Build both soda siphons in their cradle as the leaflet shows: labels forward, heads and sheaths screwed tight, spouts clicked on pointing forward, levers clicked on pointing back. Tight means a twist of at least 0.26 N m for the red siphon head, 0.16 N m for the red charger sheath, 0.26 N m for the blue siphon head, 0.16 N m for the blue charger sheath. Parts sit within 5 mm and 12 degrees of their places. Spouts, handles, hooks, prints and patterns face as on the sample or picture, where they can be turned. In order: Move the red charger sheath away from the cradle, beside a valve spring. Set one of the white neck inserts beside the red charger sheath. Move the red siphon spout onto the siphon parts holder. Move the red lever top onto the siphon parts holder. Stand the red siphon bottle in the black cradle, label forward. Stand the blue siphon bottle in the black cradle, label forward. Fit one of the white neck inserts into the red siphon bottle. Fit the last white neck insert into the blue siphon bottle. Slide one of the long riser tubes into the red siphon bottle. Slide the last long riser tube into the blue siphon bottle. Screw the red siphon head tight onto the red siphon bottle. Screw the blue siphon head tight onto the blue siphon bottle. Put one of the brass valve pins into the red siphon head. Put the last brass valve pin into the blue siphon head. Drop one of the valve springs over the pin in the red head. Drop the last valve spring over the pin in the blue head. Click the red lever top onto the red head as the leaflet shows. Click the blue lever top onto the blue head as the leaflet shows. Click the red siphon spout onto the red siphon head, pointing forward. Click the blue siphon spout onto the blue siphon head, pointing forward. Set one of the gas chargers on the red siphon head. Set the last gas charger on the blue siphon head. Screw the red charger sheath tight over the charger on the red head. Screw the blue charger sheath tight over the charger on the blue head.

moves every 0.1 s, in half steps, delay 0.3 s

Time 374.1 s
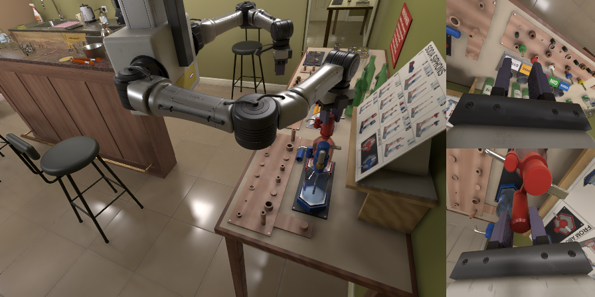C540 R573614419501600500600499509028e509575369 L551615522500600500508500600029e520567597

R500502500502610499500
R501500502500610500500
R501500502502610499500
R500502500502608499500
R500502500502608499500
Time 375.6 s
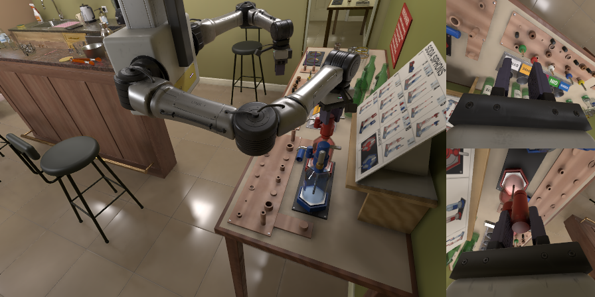C540 R573614419500600500401499486028e509581370 L551615522500600500508500600029e520567597

R503502501499534498500
R502502499
R500502500
hold
hold
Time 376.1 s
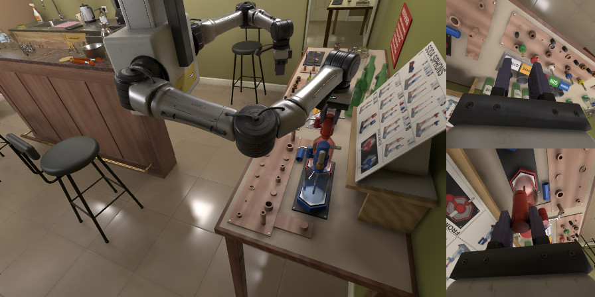C540 R573614419500600500415500552028e509583371 L551615522500600500508500600029e520567597

hold
R500498500
R500498500500496500500
R500498500500476500500
R500498500500452500500
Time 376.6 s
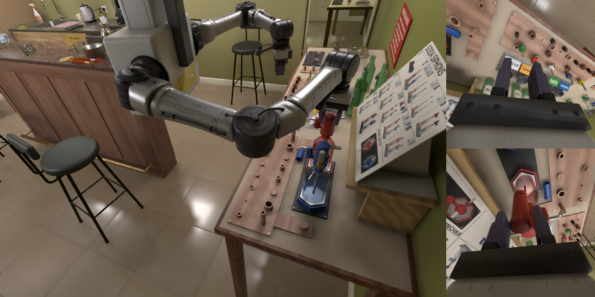C540 R573614419500600500415500553038e509583371 L551615522500600500508500600029e520567597

R500500500500426500500
R500500500500404500500
R500500500500392500500
R502498499500390500500
R500500500500392500500
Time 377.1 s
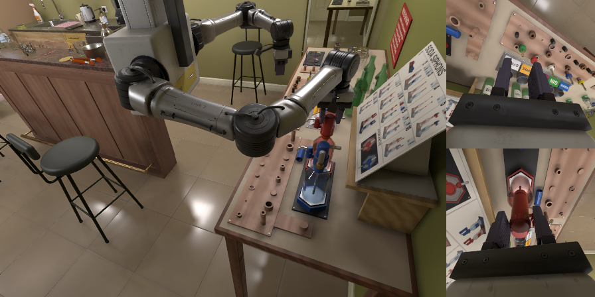C540 R573614419500600500400500502038e509582370 L551615522500600500508500600029e520567597

R500500500500392500500
R500500500500390500500
R500500500500390500500
R500500500500390500500
R500500500500392500500
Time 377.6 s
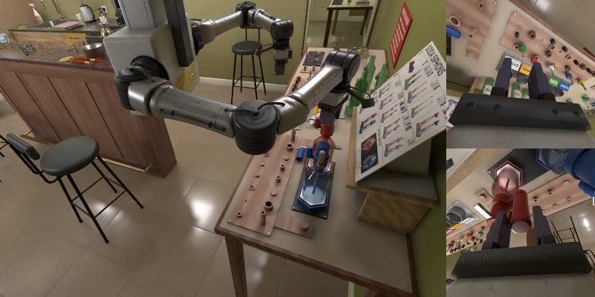C540 R573614419500600500439500421038e509580370 L551615522500600500508500600029e520567597

R500500500500392500500
R500500500499390498500
R500500500499390498500
R500500500500392500500
R500500500501392502500
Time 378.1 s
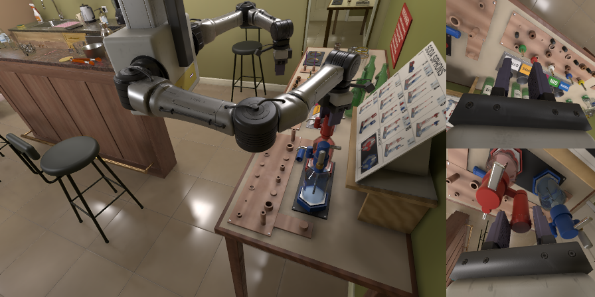C540 R573614419500600500546500411038e509577369 L551615522500600500508500600029e520567597

R500500500500390500500
R500500500500390500500
R500500500500392500500
R500500500500392500500
R500500500500392500500
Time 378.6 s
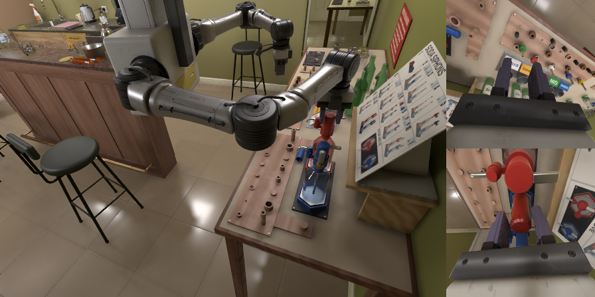C540 R573614419500600500600500493038e509575369 L551615522500600500508500600029e520567597

R500498500500390500500
R500498500500390500500
R500500500500390500500
R500502500500390500500
R500500500500392500500
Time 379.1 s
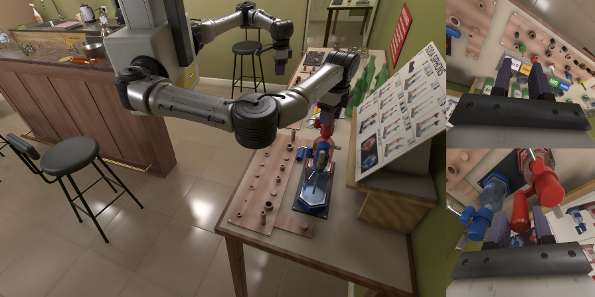C540 R573614419500600500558500582038e509574369 L551615522500600500508500600029e520567597

R500500500500396500500
R500500500500414500500
R500500500500438500500
R500500500500466500500
hold
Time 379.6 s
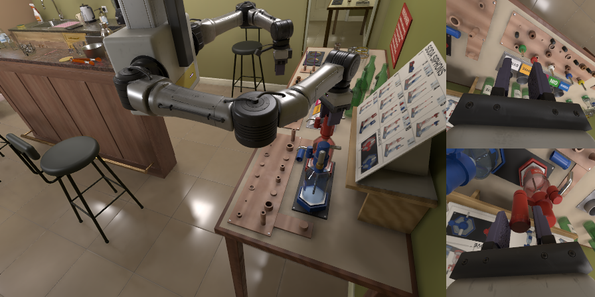C540 R573614419500600500473500596038e509573369 L551615522500600500508500600029e520567597

hold
R500500500500500500484
hold
hold
hold
hold
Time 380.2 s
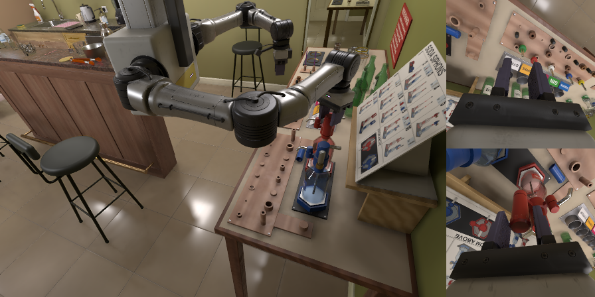C540 R573614419500600500452500588038e509573369 L551615522500600500508500600029e520567597

hold
hold
hold
hold
hold
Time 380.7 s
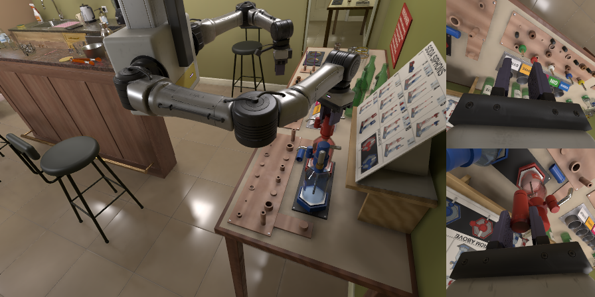C540 R573614419500600500452500588028e509573369 L551615522500600500508500600029e520567597

hold
hold
hold
R500500500500524500500
R500500500500550500500
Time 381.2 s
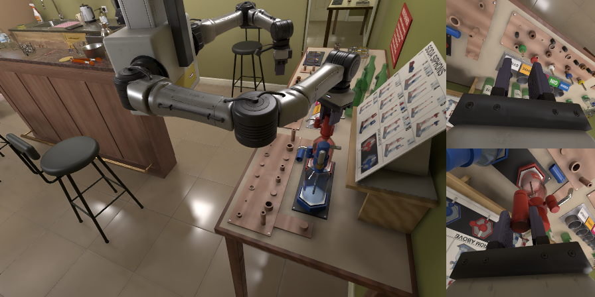C540 R573614419500600500452500588028e509573369 L551615522500600500508500600029e520567597

R500500500500576500500
R500500500500598500500
R500500500500608500500
R500500500500608500500
R500500500500608500500
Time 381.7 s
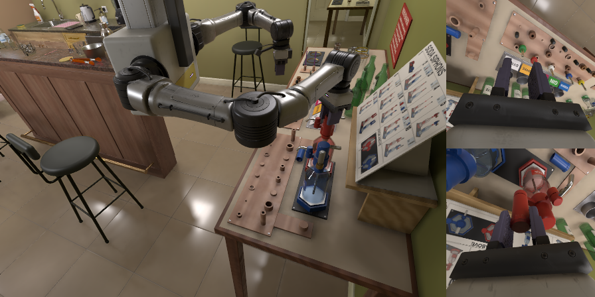C540 R573614419500600500495500600028e509573368 L551615522500600500508500600029e520567597

R500500500500610500500
R500500500500610500500
R500500500500610500500
R501500502500610500500
R501500502500608500500
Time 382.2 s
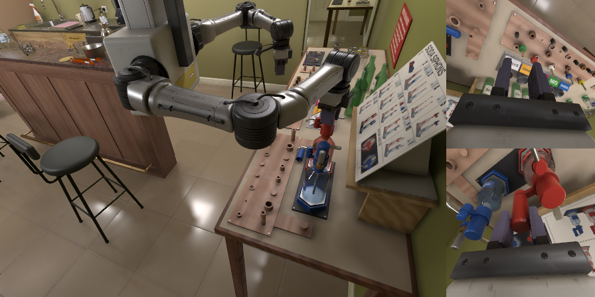C540 R573614419500600500583500556028e509574368 L551615522500600500508500600029e520567597

R500502500500608500500
R500502500500608500500
R500502500502610499500
R500502500502610499500
R501502502500610500500
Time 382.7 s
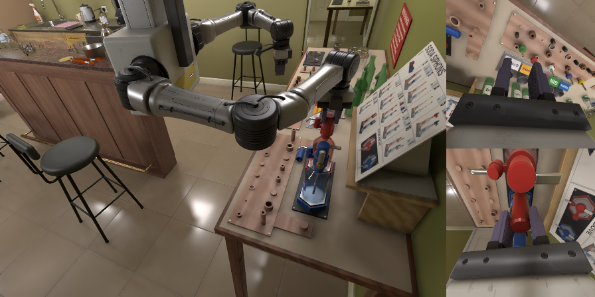C540 R573614419500600500591500459028e509576369 L551615522500600500508500600029e520567597

R501502502500608500500
R501502502502608499500
R500502500502610499500e498518501
R503502501502610499500
R503502501500608500500
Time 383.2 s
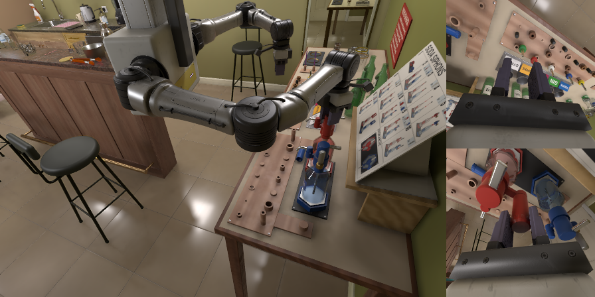C540 R573614419500600499521499402028e509577369 L551615522500600500508500600029e520567597

R501502502502608499500
R500502500501610497500
R501502502499610498500
R503502501500608500500
R502502499502608499500
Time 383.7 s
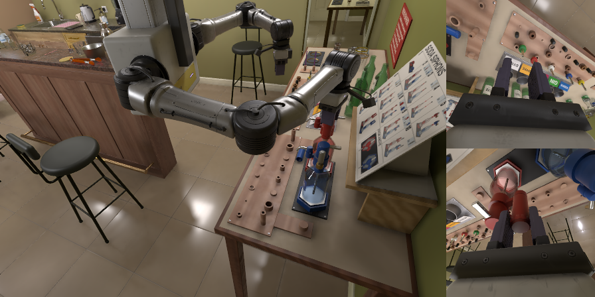C540 R573614419500600500421500439028e509581370 L551615522500600500508500600029e520567597

R500502500499606498500
R500502500499588498500
R500502500499562498510
R500502500499534498500
hold
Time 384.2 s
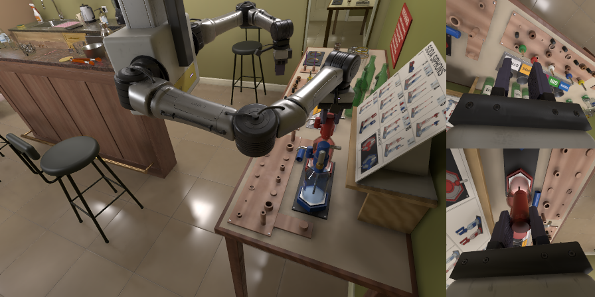C540 R573614419500600500403500526028e509583371 L551615522500600500508500600029e520567597

hold
hold
hold
R502500499500496500500
R502498499500478500500
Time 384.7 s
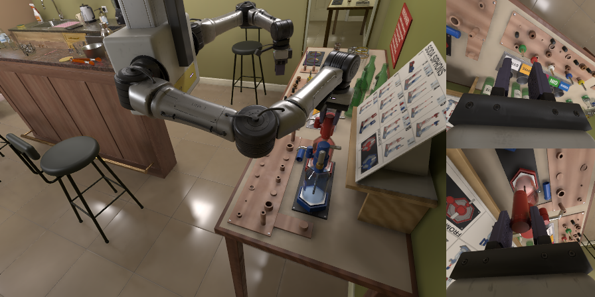C540 R573615419500600500415500553038e509584371 L551615522500600500508500600029e520567597

R500496500500456500500
R500498500500428500500
R500500500500408500500
R500500500500400500500
R500498500500398500500
